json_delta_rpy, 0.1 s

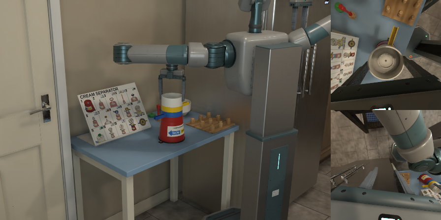R 132 -396 619, 0 0 -100, 0 100 0, 60. L 401 263 235, -1 -1 -100, -76 -64 1, 120. Base. Camera -1439 1388 883, 82 -48 -32, -51 -86 0

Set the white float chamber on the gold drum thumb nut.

{"left": {"rotation": {"roll": -0.1, "pitch": 0.1, "yaw": 0.0}, "grip": 1.00}}
